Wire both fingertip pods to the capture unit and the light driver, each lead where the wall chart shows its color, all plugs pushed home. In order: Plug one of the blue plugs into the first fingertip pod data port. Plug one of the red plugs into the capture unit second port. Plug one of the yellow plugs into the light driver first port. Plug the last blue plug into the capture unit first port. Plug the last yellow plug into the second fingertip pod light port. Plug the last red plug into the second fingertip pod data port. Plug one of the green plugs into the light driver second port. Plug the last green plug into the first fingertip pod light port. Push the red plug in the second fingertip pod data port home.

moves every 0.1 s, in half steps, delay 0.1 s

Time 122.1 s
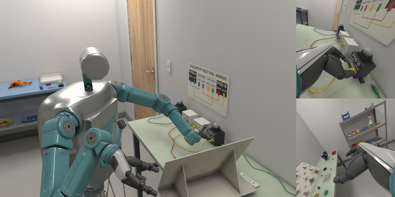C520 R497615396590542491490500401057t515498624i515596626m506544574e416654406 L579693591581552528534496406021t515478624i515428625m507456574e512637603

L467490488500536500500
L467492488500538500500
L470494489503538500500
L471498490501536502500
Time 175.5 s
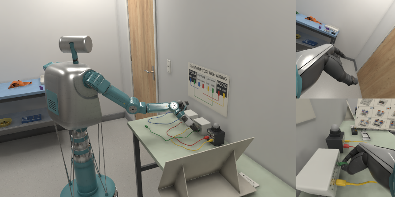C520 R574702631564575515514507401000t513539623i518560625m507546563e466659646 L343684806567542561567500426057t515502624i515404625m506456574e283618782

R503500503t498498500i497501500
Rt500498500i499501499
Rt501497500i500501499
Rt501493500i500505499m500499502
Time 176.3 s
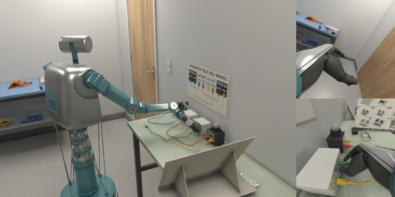C520 R574702632564575515515507401015t514528624i515570625m506545567e466659646 L343684806567542561567500426057t515502624i515404625m506456574e283618782

R493488498
R483478496m500500502
R469470494500494500500m500500502
R461464493502486499500i500499501m500500502
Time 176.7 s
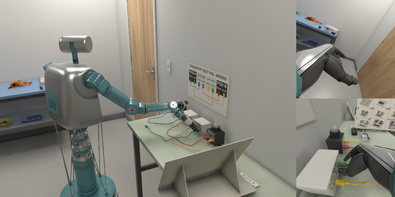C520 R571698631564575515515507401017t515525625i515570625m506545571e462663647 L343684806567542561567500426057t515502624i515404625m506456574e283618782

R453470500503478497500m500500502
R451478507505470496500e444548466
R452486511505466496500e446544444
R453490513505462496500m500499501e447536442
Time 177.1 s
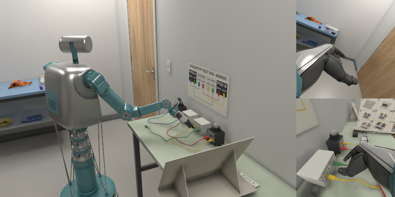C520 R561692632562573529533509406017t515525625i515569626m506544573e450673641 L343684806567542561567500426057t515502624i515404625m506456574e283618782

R453496513505460496500e450530448
R455498514505462496500m500499501e452524449
R456500513505462496500m500500501e455518446
R458502512506462495500
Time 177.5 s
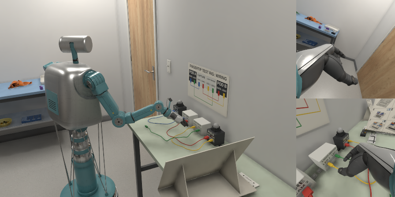C520 R551691636553571547558510419016t515525625i515569626m506543574e440679630 L343684806567542561567500426057t515502624i515404625m506456574e283618782

R456502510506462495500
R458502512506462498500
R458502512506462498500
R458502512505462496500
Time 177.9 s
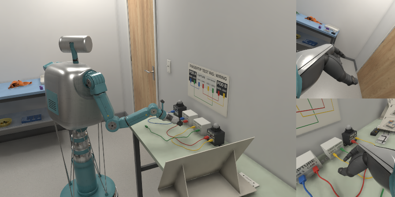C520 R541692639539567563579511439016t515525625i515569626m506544574e432680618 L343684806567542561567500426057t515502624i515404625m506456574e283618782

R458502512506462495500
R459502513506462495500
R457502514506462498500
R457502514506462498500
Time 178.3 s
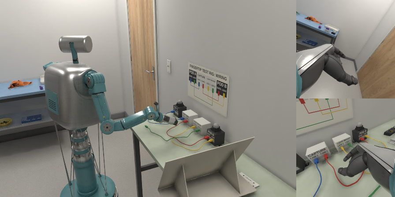C520 R531692643522564574593509464016t515525625i515569626m506544574e427677606 L343684806567542561567500426057t515502624i515404625m506456574e283618782

R459502513505462496500
R459502513505462496500
R459502516506462498500
R457502517506462498500
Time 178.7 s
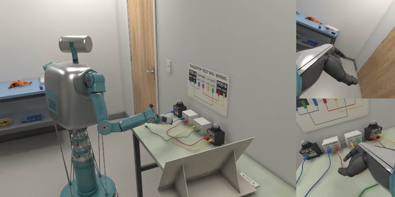C520 R521692646502561579599507492016t515525625i515569626m506544574e425674599 L343684806567542561567500426057t515502624i515404625m506456574e283618782

R459502516506462495500
R459502516506462495500
R459502516505462496500
R457502517505462496500
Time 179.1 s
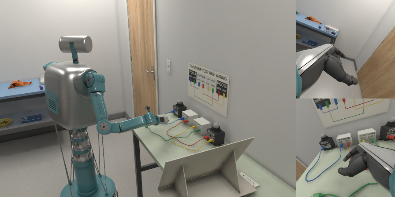C520 R511692650481558579598504520016t515525625i515569626m506544574e426672596 L343684806567542561567500426057t515502624i515404625m506456574e283618782

R457502517506464498500
R459506516504468499500
R459516516503474497500
R461526516503482497500
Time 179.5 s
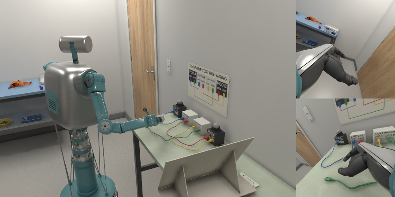C520 R501693653463556574590501544016t515525625i515569626m506544574e427672596 L343684806567542561567500426057t515502624i515404625m506456574e283618782

R466532512502490499500
R472530510
R484518506
R494508502
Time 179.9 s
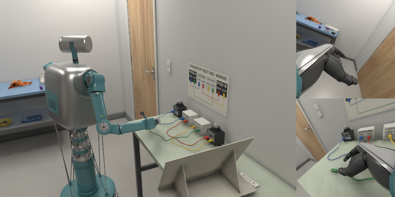C520 R494700656459556572587499550016t515525625i515569626m506544574e423674597 L343684806567542561567500426057t515502624i515404625m506456574e283618782

hold
R500502500
hold
hold
R495508512
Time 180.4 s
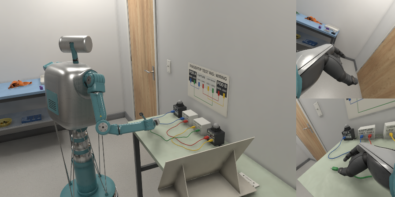C520 R494700656459556572587499550016t515525625i515569626m506544574e423674597 L343684806567542561567500426057t515502624i515404625m506456574e283618782

R489520525t500504500i500496500
R482530535t501505499i501494499
R479536541498502501500t500503500i500497500
R482532535
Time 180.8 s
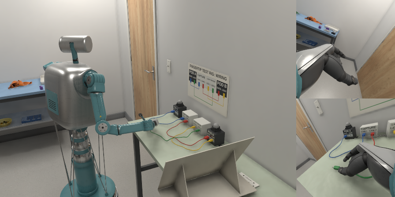C520 R491705662459556572587500550011t515528624i515565626m506544574e420676601 L343684806567542561567500426057t515502624i515404625m506456574e283618782

R486524524
R493514514
R495506507
R498502501
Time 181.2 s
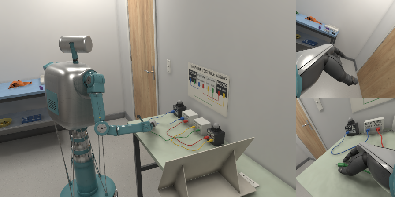C520 R489709666459556572587500549011t515528625i515566626m506544574e418677603 L343684806567542561567500426057t515502624i515404625m506456574e283618782

Ri500500499
R500502500t499502500i500495500
Rt499505500i500493500
Rt499505500i500495500
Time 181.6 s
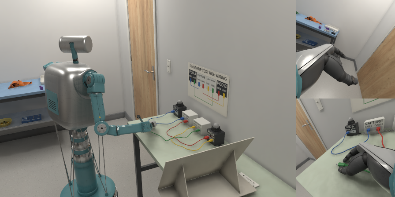C520 R488709667459556572587500549008t516530625i515563626m506544574e418677603 L343684806567542561567500426057t515502624i515404625m506456574e283618782

Rt499505500i500496500
Rt500511497i502488496m500500499
Rt500513496i502486495m500500497
Rt499505498i501493498
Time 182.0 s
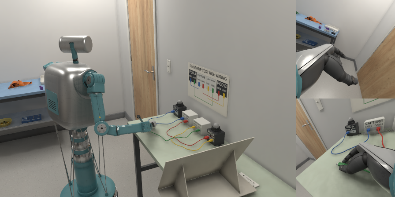C520 R488710667459556572587500549001t516534624i516557625m506544573e418677603 L343684806567542561567500426057t515502624i515404625m506456574e283618782

Rt499503499i500497499m500500497
Rm500500497
Rm500500497
Rm500500497
R500500500
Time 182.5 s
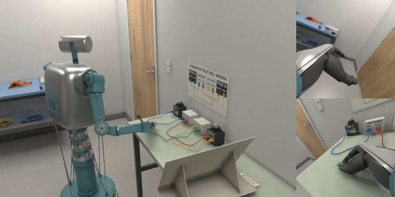C520 R488710667459556572587500549002t516534624i516558625m506544569e418677603 L343684806567542561567500426057t515502624i515404625m506456574e283618782

R500490500
R500480500
R500484500e510482465
R500494500502500499500e522464438
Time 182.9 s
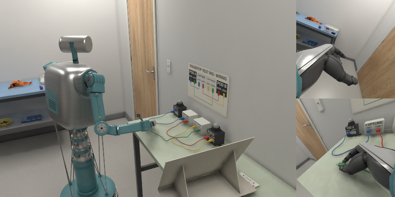C520 R488707667459556572587500549002t515534624i516558625m506544568e419676600 L343684806567542561567500426057t515502624i515404625m506456574e283618782

Re532452429
Re536448434
Re541446443
Re543444452
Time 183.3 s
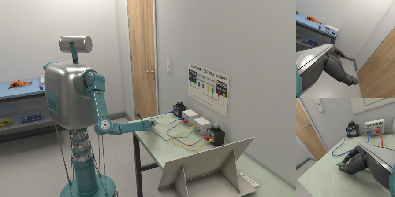C520 R488707667460556572587500549002t515534624i516558625m506544568e427665585 L343684806567542561567500426057t515502624i515404625m506456574e283618782

Re545446460
Re544448469
Re545450476
Re542454481
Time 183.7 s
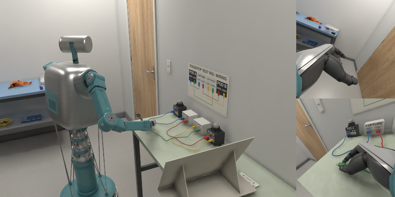C520 R488707667460556572587499549002t515534624i516558625m506544568e436653578 L343684806567542561567500426057t515502624i515404625m506456574e283618782

Rt501503499m500500501e538460489
R501488502t502507498i501493498
R503464500500502500500t502512496i502488496m500500499
R505452503500508500500t502515495i503486495m500500497
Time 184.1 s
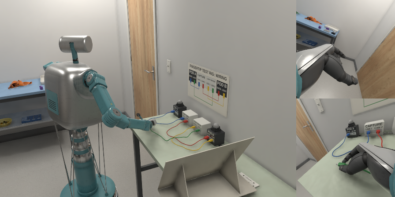C520 R489704667460556573587500548002t516534624i516557625m506544568e442645575 L343684806567542561567500426057t515502624i515404625m506456574e283618782

R512458511500516500500
R520472518501524502500i502486495m500500497
R527486520501530502500m500500497
R529496523500536500500m500501498
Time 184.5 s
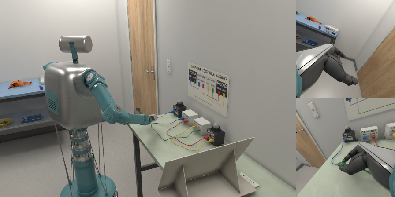C520 R493697670472556578594500533001t516535624i516557625m507544564e444640573 L343684806567542561567500426057t515502624i515404625m506456574e283618782

R529498526500538500500
R529498526500538500500t502515495i503485494m500501499
R530498524500538500500t501514496i502486495
R530498524499538498500e523516525
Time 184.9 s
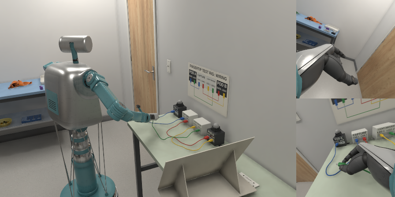C520 R500697676495555583600500506001t516535624i516557625m507545563e452637577 L343684806567542561567500426057t515502624i515404625m506456574e283618782

R530500524499538498500
R529500526500538500500
R530500527500538500500
R529500528500536500500
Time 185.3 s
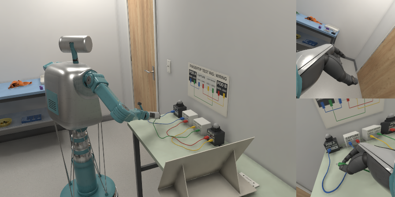C520 R508697681519556581597500477001t516535624i516557626m507545563e453647584 L343684806567542561567500426057t515502624i515404625m506456574e283618782

R529498528500536500500
R530498527500538500500
R530498527500538500500
R530500530500538500500
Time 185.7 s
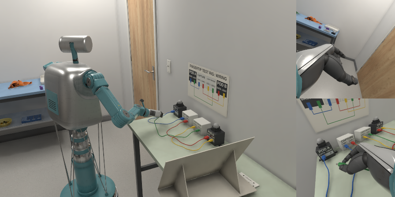C520 R515696687540556573587500451001t516535624i516557626m507545563e452660596 L343684806567542561567500426057t515502624i515404625m506456574e283618782

R530500530500538500500
R530498530500538500500t502515495i503484494
R531498529499538498500t501513495i502486494e489544597
R531498529499538498500e490536601
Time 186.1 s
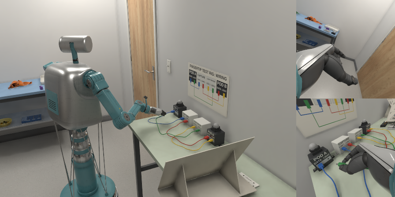C520 R523696692559556558570500429001t516535624i516557625m507545563e450671616 L343684806567542561567500426057t515502624i515404625m506456574e283618782

R530498530500538500500t502515495i503484494
R530500530500536500500t502519493i503482493
R533502530500534500500t502515495i503485495
R533506527500532500500t501513496i502486495
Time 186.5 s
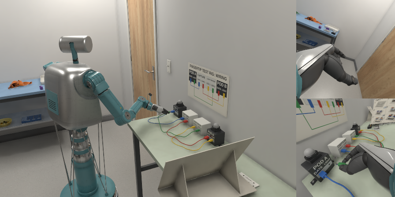C520 R530696698573556540549500413001t516535624i516557625m507545563e450674637 L343684806567542561567500426057t515502624i515404625m506456574e283618782

R533514525500524500500t501517494i503483493
R529520520500514500500t502520492i503480491
R524524514t502517494i503483493
R518520509500502500500t502520493i504480492
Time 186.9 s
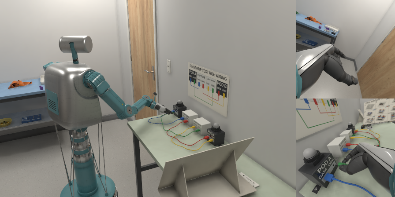C520 R537700702577556531537500407001t516535624i516557625m507545563e452670650 L343684806567542561567500426057t515502624i515404625m506456574e283618782

R509512505t501514496i502486495
R504504502
hold
hold
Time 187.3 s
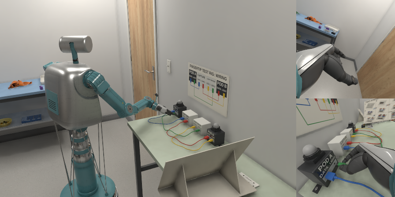C520 R538702703577555531537500407001t516535624i516557626m507545563e452670652 L343684806567542561567500426057t515502624i515404625m506456574e283618782

R506502501498506504500
R508504504497514505500
R508502506498514504500
R507502505498510504500
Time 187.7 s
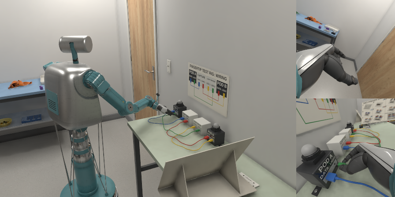C520 R540702703578558525530500405001t516535624i516557626m507545563e453667658 L343684806567542561567500426057t515502624i515404625m506456574e283618782

R507500502500506503500
R507500502
R507500502
R508500504
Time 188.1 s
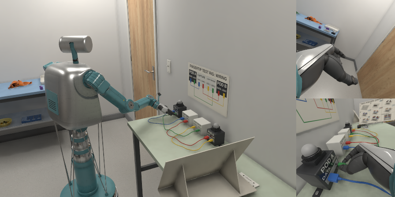C520 R541703703578559522528500404001t516535624i516557626m507545563e454665661 L343684806567542561567500426057t515502624i515404625m506456574e283618782

hold
Rt503517494i503483493
Rt504520492i504480491
R503500500t504523490i505477489
